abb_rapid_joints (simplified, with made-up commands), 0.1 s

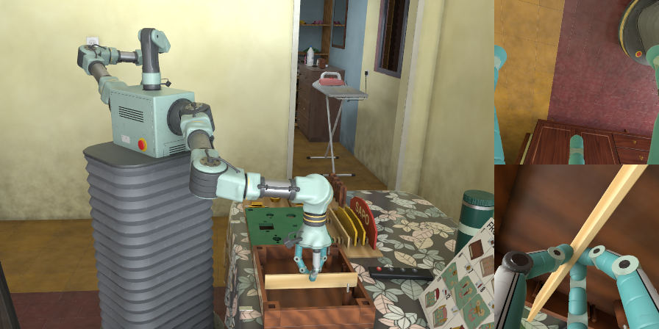R joints 106 133 -108 90 -136 102 60, 5 -716 91, -5 -4 -100, 66 74 -6, 2, tips 0 -12 146, 5 5 146, -5 5 146. L joints -5 115 6 103 -97 102 -107, 361 502 338, 0 0 -100, 0 -100 0, 142, tips 0 82 147, 71 -41 147, -71 -41 147. Torso joints 369. Base. Camera -886 -1298 737, 70 65 -30, 68 -73 1
T_ROB_R: MoveAbsJ [105.8,132.6,-107.9,89.7,-135.8,102.0,59.8], v10, fine, tool0;
T_ROB_R: g_MoveTo 1.8;
T_ROB_R: Set_thumb [0.0,-12.1,145.7];
T_ROB_R: Set_index [5.1,5.3,145.8];
T_ROB_R: Set_middle [-5.2,5.2,145.8];
T_ROB_L: MoveAbsJ [-5.1,115.1,6.0,103.2,-97.3,102.2,-107.1], v10, fine, tool0;
T_ROB_L: g_MoveTo 142.1;
T_ROB_L: Set_thumb [0.0,82.0,146.6];
T_ROB_L: Set_index [71.1,-41.0,146.5];
T_ROB_L: Set_middle [-71.1,-41.0,146.5];
Set_torso [368.9];
Set_base [0.0,0.0,0.0];

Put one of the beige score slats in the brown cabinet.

T_ROB_R: MoveAbsJ [106.0,132.4,-108.6,89.8,-136.2,101.8,60.3], v30, fine, tool0;
T_ROB_R: g_MoveTo 11.7;
T_ROB_R: Set_thumb [0.0,4.9,135.8];
T_ROB_R: Set_index [-15.8,-8.9,128.7];
T_ROB_R: Set_middle [15.8,-8.9,128.7];
Set_base [0.1,0.1,0.0];
